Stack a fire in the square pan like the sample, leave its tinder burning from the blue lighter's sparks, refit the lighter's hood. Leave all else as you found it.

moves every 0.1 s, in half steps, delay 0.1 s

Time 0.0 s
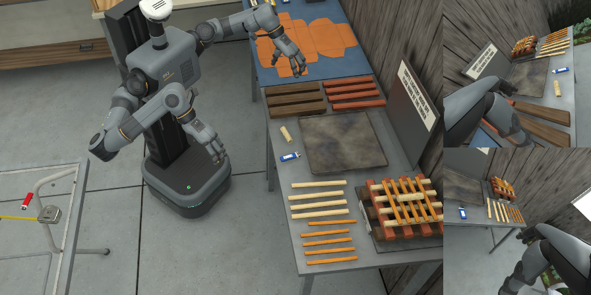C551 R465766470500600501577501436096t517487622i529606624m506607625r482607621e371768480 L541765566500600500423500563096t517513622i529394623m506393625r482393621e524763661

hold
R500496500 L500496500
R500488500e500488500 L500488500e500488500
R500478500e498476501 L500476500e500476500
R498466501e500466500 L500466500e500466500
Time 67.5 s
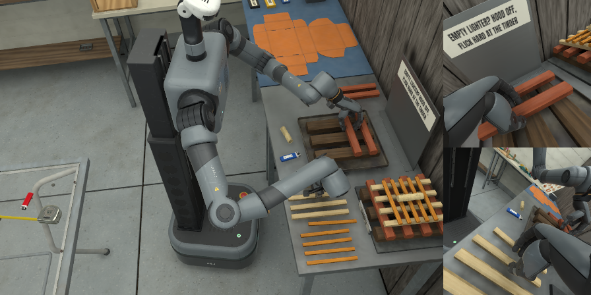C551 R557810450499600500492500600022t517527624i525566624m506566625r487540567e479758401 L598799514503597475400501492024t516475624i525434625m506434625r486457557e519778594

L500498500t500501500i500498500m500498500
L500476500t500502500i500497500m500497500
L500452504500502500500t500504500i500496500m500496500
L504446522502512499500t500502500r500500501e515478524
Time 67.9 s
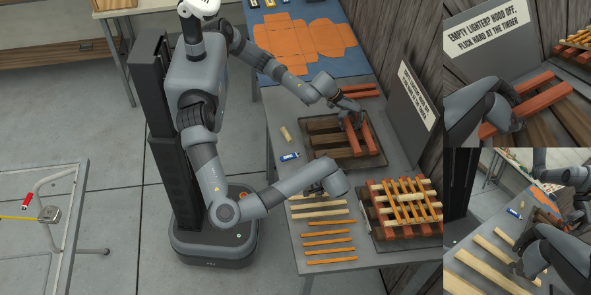C551 R557810450499600500492499600022t517527624i525566624m506566625r487540567e479758401 L598796514503597475400501492029t516477624i526431625m506431625r487458557e520777594

L511454543505526496500r500501505e508470547
L518478567506540495500t500499500r500501505
L521502583506552495500t501501500i500498500m500498500r500501506
L522512591506556495500r500500505
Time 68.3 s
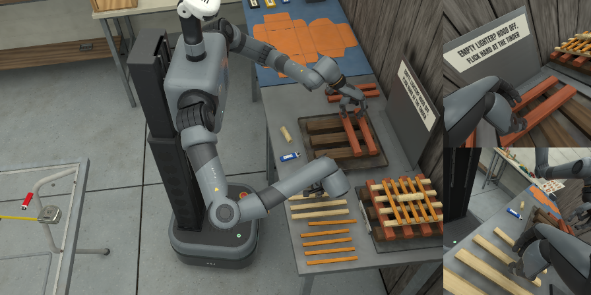C551 R557810450499600501492499600022t517527624i525566624m506566625r487540567e479758401 L600789522501598478401503510033t516478624i526428625m506428625r487459561e521772603

L523514593508556494500i500499500r500500504
L522514591507556492500
L524514590507556492500
L524512590508556494500r500500501
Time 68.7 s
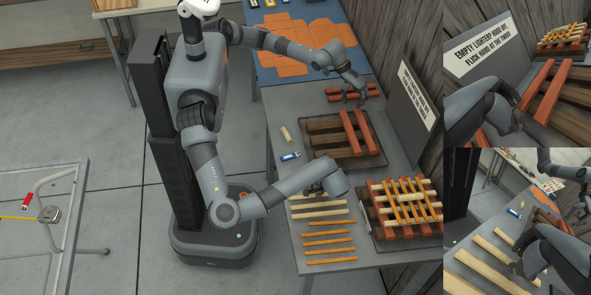C551 R557810450499600501492499600022t517527624i525566624m506566625r487540567e479758401 L604792542497599484413506550036t517479624i526427625m506427625r487459566e516763618

L522512591508556494500
L521514589508556494500
L521514589507556492500
L521514589507556492500
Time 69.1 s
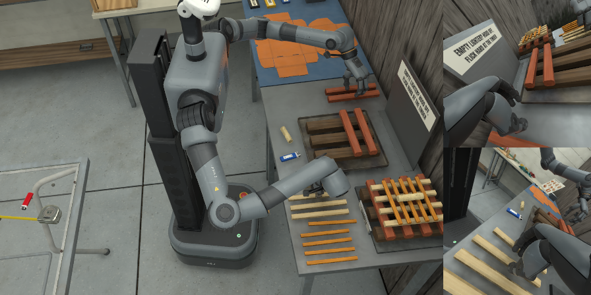C551 R557810450499600500492499600022t517527624i525566624m506566625r487540567e479758401 L610795562497600491441505581036t517479624i526427625m506427625r487460567e518755623

L520516587510556493500
L520528581510554493500
L517542571508546494500
L510550546505530496500
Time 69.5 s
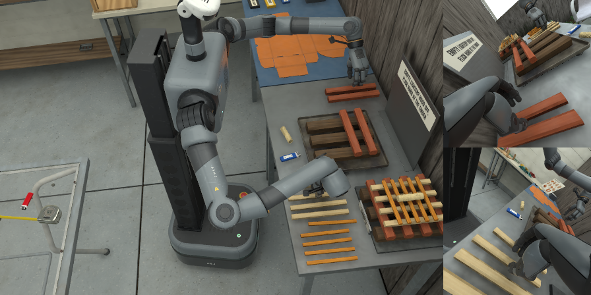C551 R557810450499600500492500600022t517527624i525566624m506566625r487540567e479758401 L615800583500600498482502598036t517479624i526427625m506427625r487459567e527750616

L503546521
L500528504
L498510501
hold
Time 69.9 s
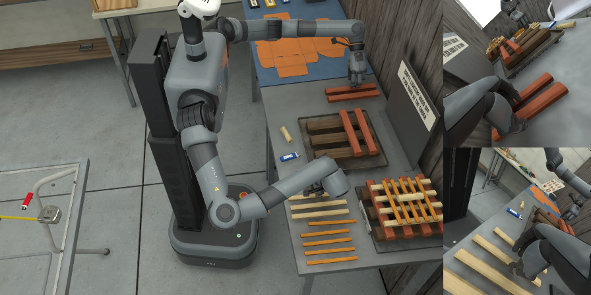C551 R557810450499600500492500600022t517527624i525566624m506566625r487540567e479758401 L616808587501600499491501600036t517479624i526427625m506427625r487459567e529751613

hold
L501506497501502502500
L502514495502502504500
L502516495503502503500
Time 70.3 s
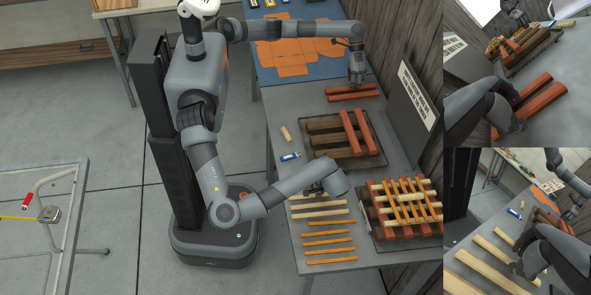C551 R557810450499600500492500600022t517527624i525566624m506566625r487540567e479758401 L616808587501600500492500600036t517479624i526427625m506427625r487459567e530752613

L499516498
L500512500500500500500
L498510501
L500506500
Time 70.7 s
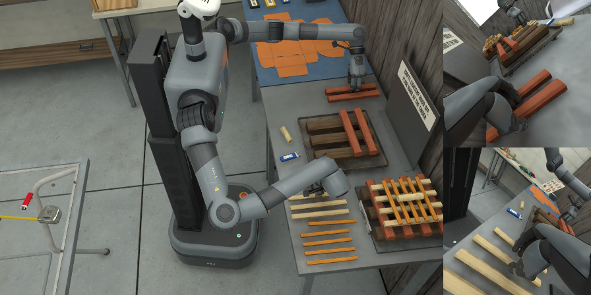C551 R557810450499600500492500600022t517527624i525566624m506566625r487540567e479758401 L616812587499600501492499600036t517479624i526427625m506427625r487459567e531752611

hold
L500502504
L499506512
L498510514
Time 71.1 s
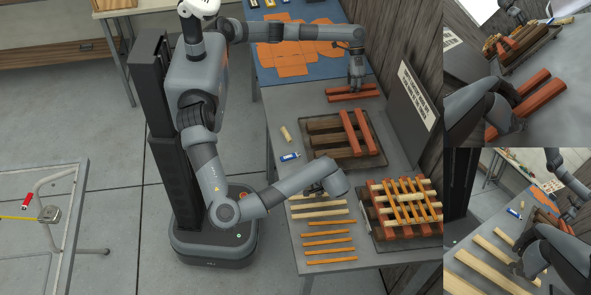C551 R557810450499600500492499600022t517527624i525566624m506566625r487540567e479758401 L616813587500600501493499600036t517479624i526427625m506427625r487459567e531752611

L498512514
L498512510
L499510503t500497500i500503500m500504500
L500508500t500495500i499505500m500506500
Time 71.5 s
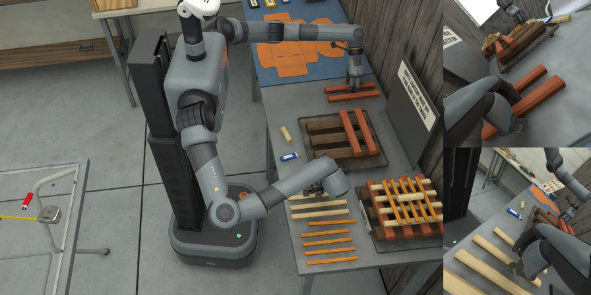C551 R557810450499600500492500600022t517527624i525566624m506566625r487540567e479758401 L615815590500600501493499600036t517479624i526427625m506426625r487459567e531753610

L499504498t500495500i499505500m500506500
L501502497t500495500i499506500m500506500
Lt500496500i499506500m500505500
Lt500497499i500501499m500502499
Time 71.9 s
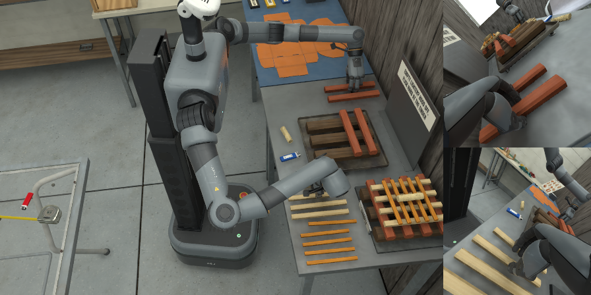C551 R557810450499600500492500600022t517527624i525566624m506566625r487540567e479758401 L615816589499600501492499600026t517475624i525432625m506433625r487459567e531753610

L500500500t500492498i500502499m500503498r500500498
L500494500t501486496i500504498m500505497r500500497
L500484500i500505499
L498466501i499507499m500507498r500500497
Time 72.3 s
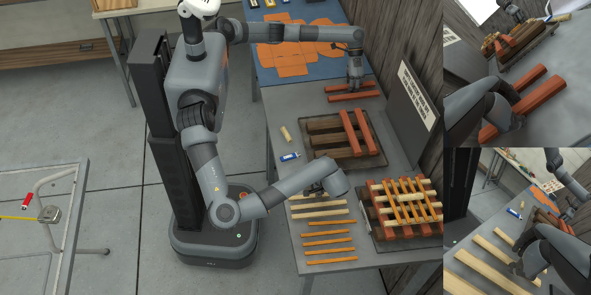C551 R557810450499600500492500600022t517527624i525566624m506566625r487540567e479758401 L616815589500600501493499600023t517473623i525433624m506433624r487459564e531753610

L497452497500498500500r500500497
L494444483500490500500r500500497
L486446465500480500500r500500497
L473454436500464500500e446506551
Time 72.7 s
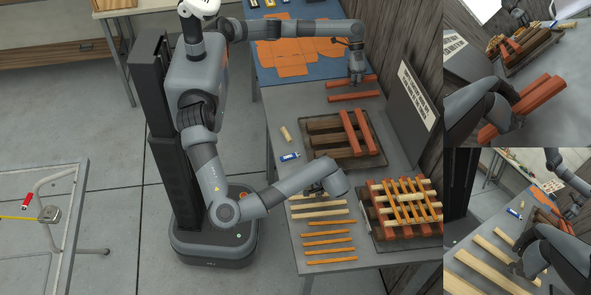C551 R557810450499600500492499600022t517527624i525566624m506566625r487540567e479758401 L614804586500600501485499599023t517473623i525434625m506434625r487459561e526752616

L463460411500450500500r500499497e442506551
L457462397498444501500
L455460389498440501500
L454460387498438501500r500499498
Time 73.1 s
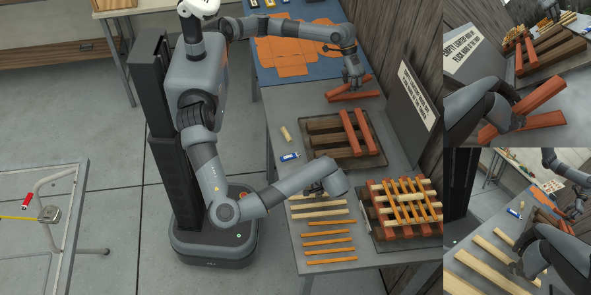C551 R557810450499600500492500600022t517527624i525566624m506566625r487540567e479758401 L606796565499600502447498585023t517473623i525434625m506434625r487458558e516753625

L454460387498440501500
L455460389498440501500
L458458389497438499500
L458458389499438498500
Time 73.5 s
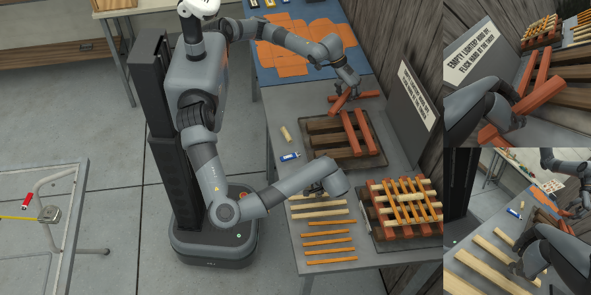C551 R557810450499600500492500600022t517527624i525566624m506566625r487540567e479758401 L597789544499600501419499558023t517473623i525434625m506434625r486458556e516756623

L458460389500438500500
L458462389500438500500
L460472393500440500500
L465508410500450500500
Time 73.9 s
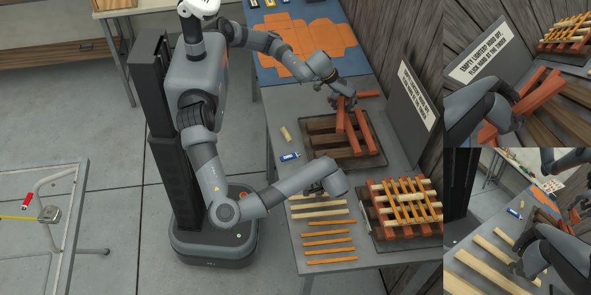C551 R557810450499600500492500600022t517527624i525566624m506566625r487540567e479758401 L588780520500600500401500516023t517473623i525434625m506434625r486458556e527763605

L473546433500462500500
L484560465500480500500
L495554489498494501500
L500532500
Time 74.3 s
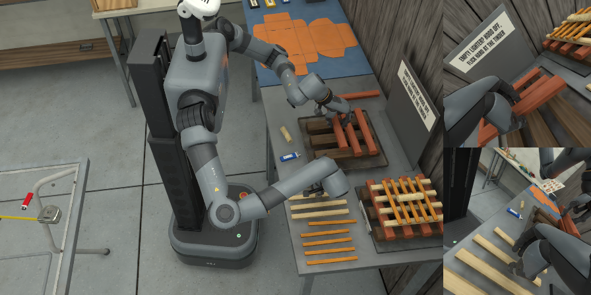C551 R557810450499600500492499600022t517527624i525566624m506566625r487540567e479758401 L583789508500600500400500493023t517473623i525434625m506434625r486458556e531768589

L501510502
L498500501500500500500
hold
L500500500
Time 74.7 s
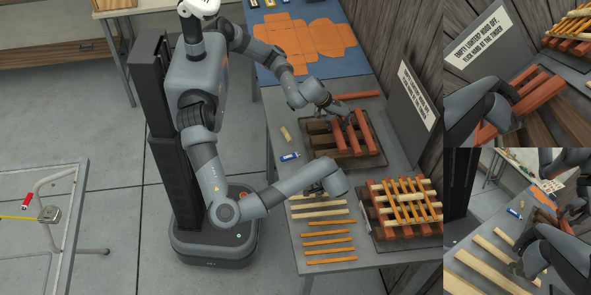C551 R557810450499600500492499600022t517527624i525566624m506566625r487540567e479758401 L583792508499600500400499493023t517473623i525434625m506434625r486458556e530770589

L500506504497500499500
L501514506497500497500
L500520504
L501522502
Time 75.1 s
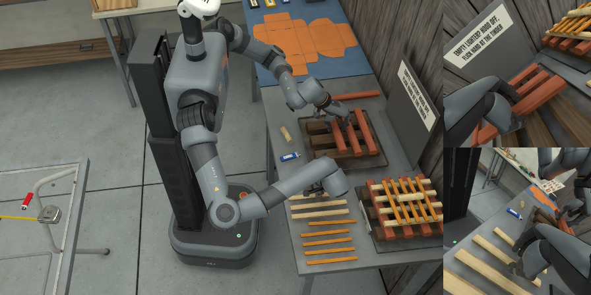C551 R557810450499600500492499600022t517527624i525566624m506566625r487540567e479758401 L583794509501600498400500493023t517473623i525434625m506434625r486458556e528770590

L500522500
L498520501
L498518501
L500514500t501491498i500505498m500505498
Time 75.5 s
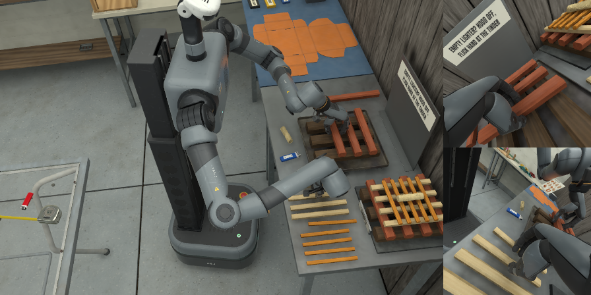C551 R557810450499600500492499600022t517527624i525566624m506566625r487540567e479758401 L583799509500600498400500493023t517473623i525434625m506434625r486458556e527772591

L500510500t500497500i500502500m500502500
Lt500501500i500499500m500499500
Lt500501500i500498500m500498500
L500496500t500501500i500498500m500498500
L500474500t500502500i500497500m500497500
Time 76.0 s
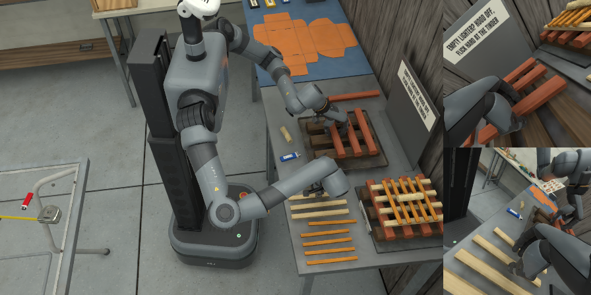C551 R557810450499600500492499600022t517527624i525566624m506566625r487540567e479758401 L583800509501600498400501493027t517476623i525432625m506432625r486458556e526772591

L502452504
L509444520499514498500e512476525
L521452541500528500500i500498500m500499500r500501505
L532472565500542500500i500499500r500503506
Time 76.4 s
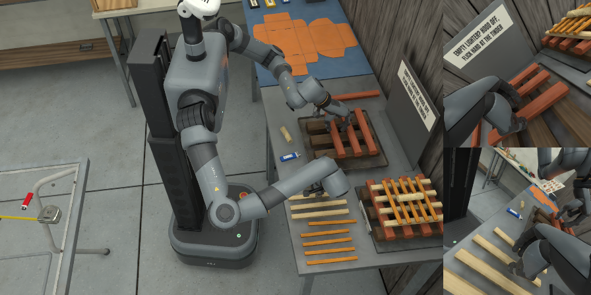C551 R557810450499600501492499600022t517527624i525566624m506566625r487540567e479758401 L584792510501600498400501497031t517477623i526430625m506430625r486458556e528770593

L539494581500552500500t500502500i500498500m500498500r500502507
L542504586502558499500t500503500i500498500m500497500r500501506
L544506586501558497500
L544506586501558497500
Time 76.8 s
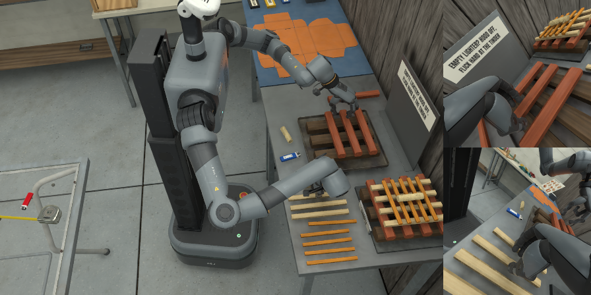C551 R557810450499600500492499600022t517527624i525566624m506566625r487540567e479758401 L593789528500600499407501538035t517479623i526427625m506427625r487460565e522760615

L544504586502558499500
L544504586500558500500
L544504586499558498500r500500501
L544506586501558497500
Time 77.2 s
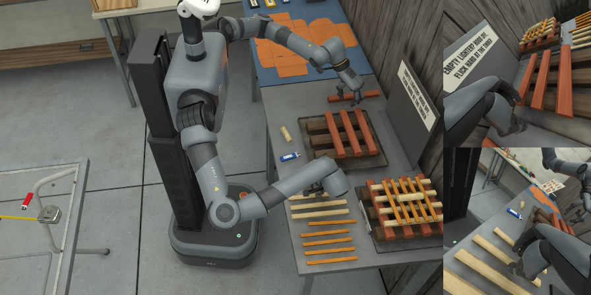C551 R557810450499600501492499600022t517527624i525566624m506566625r487540567e479758401 L603791547500600499432501573037t517480623i526427625m506426625r487460566e519750624

L543506584502558499500
L542510582502558499500
L540520578502556499500
L534546564500548500500
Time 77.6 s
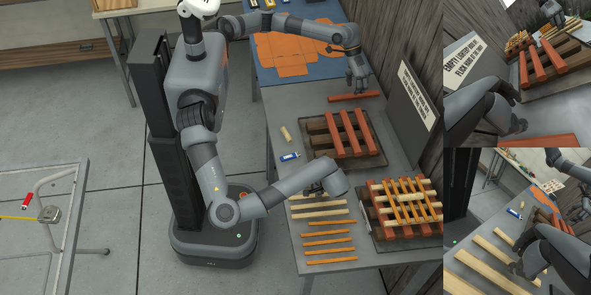C551 R557810450499600500492500600022t517527624i525566624m506566625r487540567e479758401 L611792563501600500463501593037t517480623i526427625m506426625r487460567e523746622

L524566548499536498500
L513570527502520499500
L503554512
L500530504
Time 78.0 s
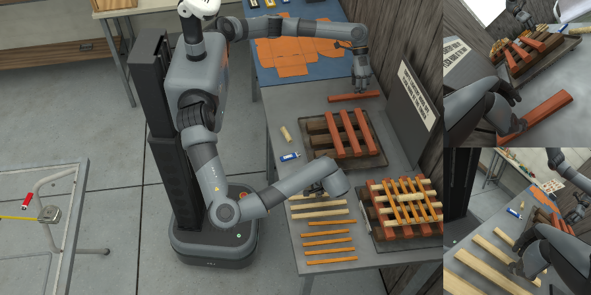C551 R557810450499600500492500600022t517527624i525566624m506566625r487540567e479758401 L616804574501600499489502599037t517480623i526427625m506426625r487460567e530749614

hold
L500500500
hold
L500502500500502500500
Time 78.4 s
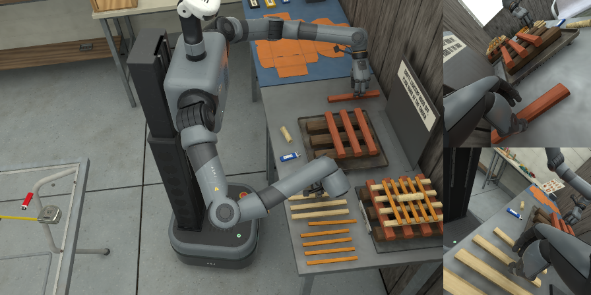C551 R557810450499600500492500600022t517527624i525566624m506566625r487540567e479758401 L616808574501600499489501599037t517480623i526427625m506426625r487460567e531750612

L500514500
L501526497501502502500
L501532497
L501530497
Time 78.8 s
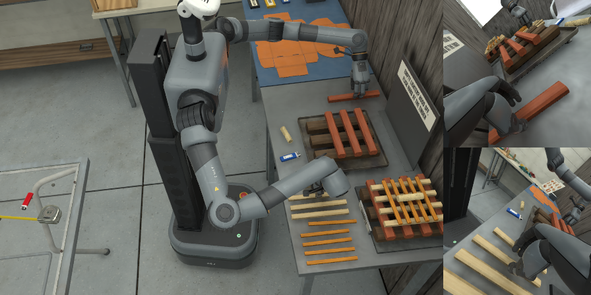C551 R557810450499600500492500600022t517527624i525566624m506566625r487540567e479758401 L617811574500600500491500600037t517480623i526427625m506426625r487460567e531751611

L500524500
L500516500t500497500i500504499m500504499
L500508500t500492500i499506499m500506499
L500502500t500490500
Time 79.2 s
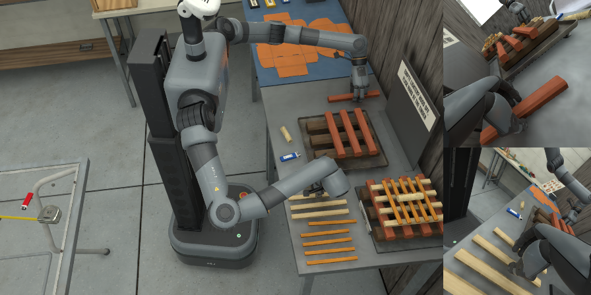C551 R557810450499600500492500600022t517527624i525566624m506566625r487540567e479758401 L617816574500600500491500600033t517479623i526429625m506428625r487460567e532753608

Lt500501500i500504500m500505500
L500500500i500499500m500504500
Lt500496499i500501500m500501500r500500499
Lt501489498i500502500m500502499r500500497
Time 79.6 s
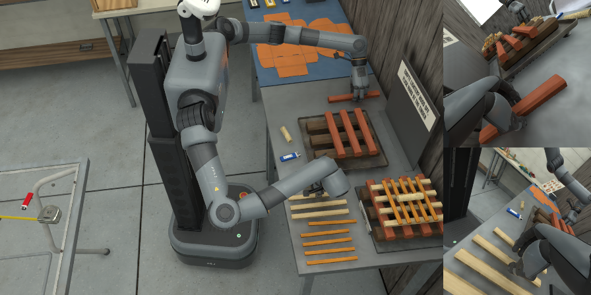C551 R557810450499600500492499600022t517527624i525566624m506566625r487540567e479758401 L617816574500600500491500600028t517477624i525432624m506434624r487460567e532753608

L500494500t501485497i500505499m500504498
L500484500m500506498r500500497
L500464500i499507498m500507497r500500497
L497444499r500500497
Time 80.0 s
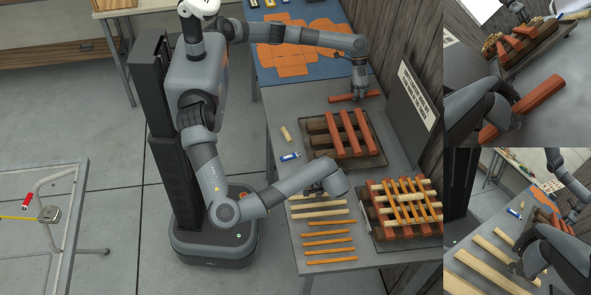C551 R557810450499600500492500600022t517527624i525566624m506566625r487540567e479758401 L617815574500600500491500600024t517473623i525432624m506433624r487460564e532752609

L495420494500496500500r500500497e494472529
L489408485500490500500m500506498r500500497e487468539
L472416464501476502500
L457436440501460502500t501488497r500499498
